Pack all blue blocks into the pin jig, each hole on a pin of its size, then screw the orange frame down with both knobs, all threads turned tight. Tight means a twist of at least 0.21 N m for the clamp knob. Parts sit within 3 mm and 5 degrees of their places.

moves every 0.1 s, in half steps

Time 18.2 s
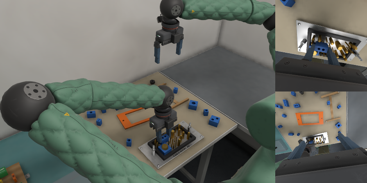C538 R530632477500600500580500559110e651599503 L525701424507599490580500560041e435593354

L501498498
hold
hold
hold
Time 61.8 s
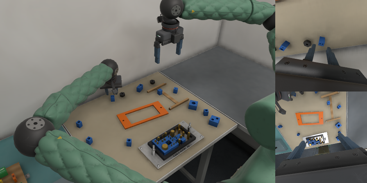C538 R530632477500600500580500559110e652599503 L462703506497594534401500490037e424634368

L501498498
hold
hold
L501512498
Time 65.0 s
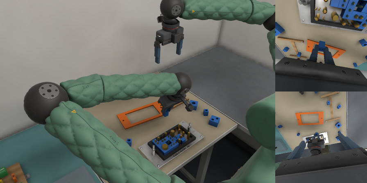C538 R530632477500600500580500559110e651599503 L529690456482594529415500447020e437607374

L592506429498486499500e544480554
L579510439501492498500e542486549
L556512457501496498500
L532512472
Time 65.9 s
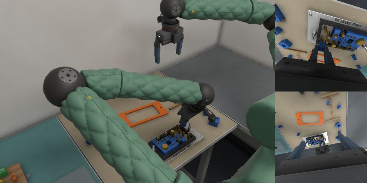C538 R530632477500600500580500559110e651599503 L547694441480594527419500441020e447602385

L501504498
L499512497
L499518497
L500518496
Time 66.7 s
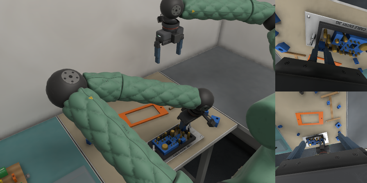C538 R530632477500600500580500559110e651599503 L548700442480594527419500441020e447606388

L499498497
hold
L499498497500500500510
L501498498500500500509
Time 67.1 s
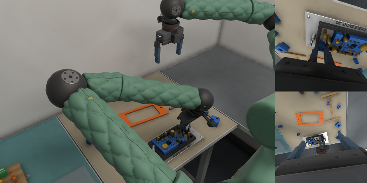C538 R530632477500600500580500559110e651599503 L548701441480594527419500441020e447606388

hold
hold
L497494497
L491488496
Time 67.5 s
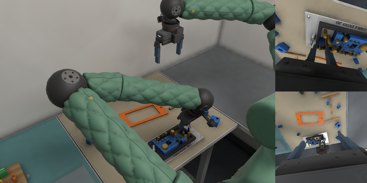C538 R530632477500600500580500559110e651599503 L547700442480594527419500441029e447606388

L481480494500498500500
L454476486497488497500
L425476478492474492500e444508423
L399484471490460489500e431520404
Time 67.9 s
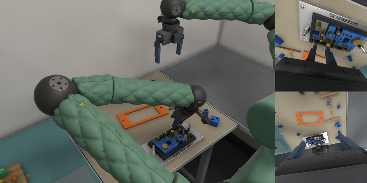C538 R530632477500600500580500559110e651599503 L538696439480595523426501433029e440606377

L387492468487452485500e428536396
L387498470486448483500e429542393
L385500469487444481500e434546386
L387506470489444480500e440552384
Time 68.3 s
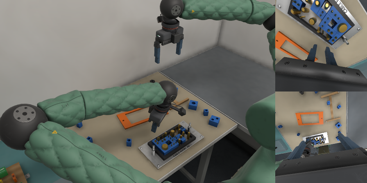C538 R530632477500600500580500559110e651599503 L513696433487599507457500410029e424613353

L388512471494448480500e448556385
L401516476496458485500e460552406
L415520480497468488500e469548421
L445520487499482493500
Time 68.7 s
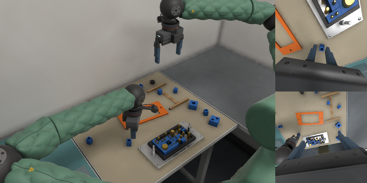C538 R530632477500600500580500559110e651599503 L493699428499600500486500401029e415623329

L473518492
L492510499
hold
hold
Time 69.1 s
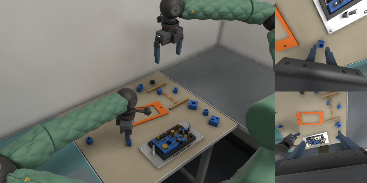C538 R530632477500600500580500559110e651599503 L486703427501600500491500400029e414626326

L503496499
hold
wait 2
L504496502
hold
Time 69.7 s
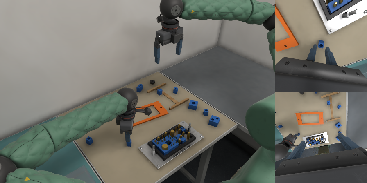C538 R530632477500600500580500559110e651599503 L487703427500600500491500400029e414626326

hold
hold
L503514499500500500508
L503530499
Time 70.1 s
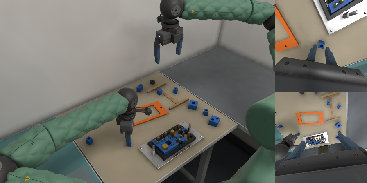C538 R530632477500600500580500559110e651599503 L487703427500600500491500400029e414626327

L503528499
L501520498
hold
hold
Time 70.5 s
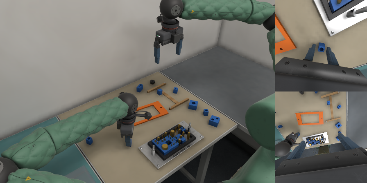C538 R530632477500600500580500559110e651599503 L487709427500600500491500400037e413629328

L503498499
hold
L503498499
hold
L501496498500500500463
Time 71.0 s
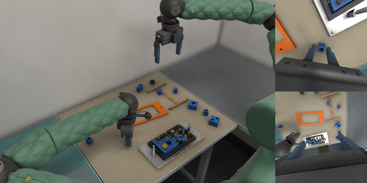C538 R530632477500600500580500559110e651599503 L487709427500600500491500400037e413629328

Le503496508
L503498499
hold
hold
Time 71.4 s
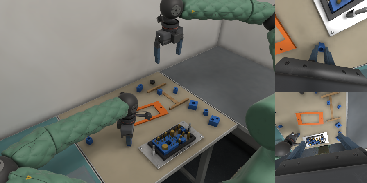C538 R530632477500600500580500559110e651599503 L487709427501600500491500400020e413628328

hold
L503490499
L503476499500498500500
L516454498499486502500
L536430498499466502500
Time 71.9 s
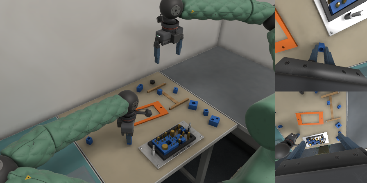C538 R530632477500600500580500559110e651599503 L487706427501600500493500400020e414626328

L566424498500446500500e523446536
L597438499500432500500e532434558
L612460499500428500500e539436576
L607486499500440500500e538452582
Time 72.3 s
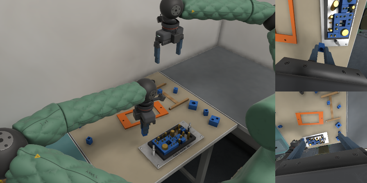C538 R530632477500600500580500559110e651599503 L507691427499600500542500409020e421611339

L586504498501458498500e529474569
L552516497501478498500
L524516495
L508508497
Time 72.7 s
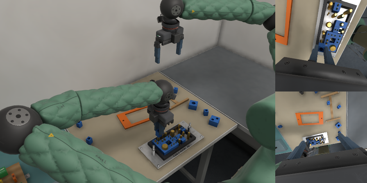C538 R530632477500600500580500559110e651599503 L520694427500600500559500419020e426607349

hold
hold
L501496498500498500500
hold
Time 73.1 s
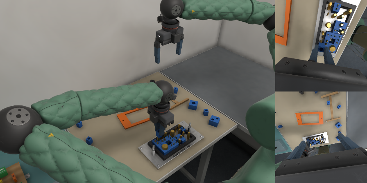C538 R530632477500600500580500559110e651599503 L520694427500600500559500420020e426607350

L500498500500500500500
hold
hold
L499504497
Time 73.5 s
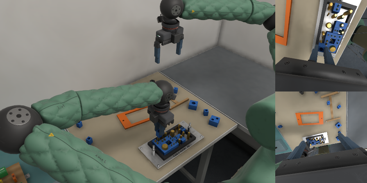C538 R530632477500600500580500559110e651599503 L520694427500600500559500420020e426607350

L499510497
L501518498
L501522498
L501522498
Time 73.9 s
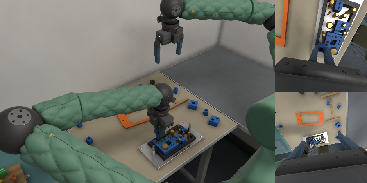C538 R530632477500600500580500559110e651599503 L519698427500600500559500420020e425609351

L501520498e501514513
L501512498
hold
hold
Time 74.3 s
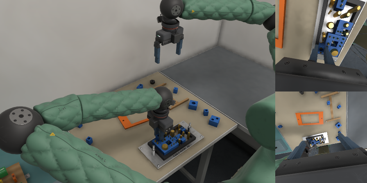C538 R530632477500600500580500559110e651599503 L519701427500600500559500420020e425610352

hold
L501496498500500500517
hold
hold
hold
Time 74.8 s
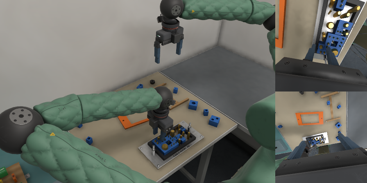C538 R530632477500600500580500559110e651599503 L519701427500600500559500420037e425610352

L496494498
L487484499
L468478499500498500500
L436478501500494500500
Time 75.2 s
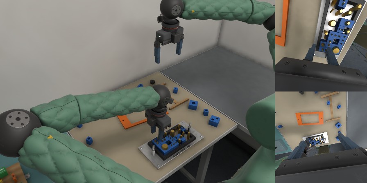C538 R530632477500600500580500559110e651599503 L517699427500600500560500420037e424610348

L410480502500488500500e474518430
L390484502500482500500e474522421
L380490504502478501500e475528422
L380496504501476503500e478532431
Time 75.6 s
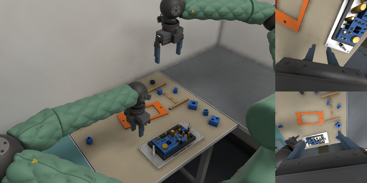C538 R530632477500600500580500559110e651599503 L493696428500600500569500428037e418615330

L382498505499476502500e481530439
L378500505500474500500e486528443
L378504505500476500500
L380508504499478502500
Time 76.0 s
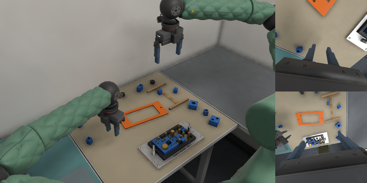C538 R530632477500600500580500559110e651599503 L470696429501600500580499440037e415621316

L387512505501480503500
L402516505501484503500e494522484
L429518504499490502500e495514496
L457516503e496512505
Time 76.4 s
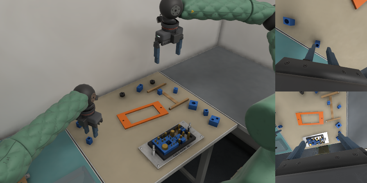C538 R530632476500600500580500559110e651599503 L444701430500600500588499452037e413626309

L482512501
hold
L502498501
hold
hold
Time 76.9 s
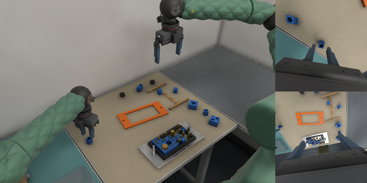C538 R530632476500600500580500559110e651599503 L442703431500600500588500452037e413627309

L503512499
L503528499
L503530499
L503518499
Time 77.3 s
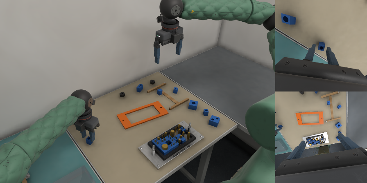C538 R530632477500600500580500559110e651599503 L442707430500600499588500452037e412629310

L504508500
hold
hold
hold
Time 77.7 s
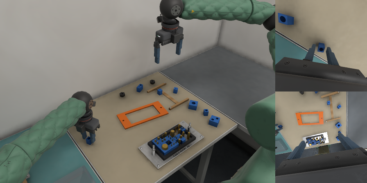C538 R530632477500600500580500559110e651599503 L442709431500600500588500452037e412629310

L501496498502500501463
hold
hold
hold
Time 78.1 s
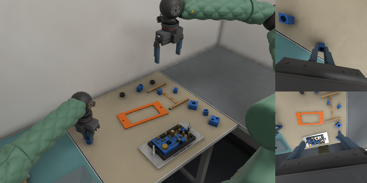C538 R530632477500600500580500559110e651599503 L442709430500600500588500452020e412630309

hold
hold
L506488501
L509474500e503488512
L531458498500502500500e505480513
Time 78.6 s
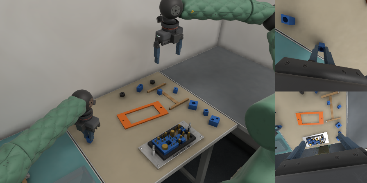C538 R530632477500600500580500559110e651599503 L442707430500600500588501452020e412628309

L565446496498506499500e506474520
L595442493500510500500e509470530
L618452490500514500500e511466540
L631462490500518500500e511466549
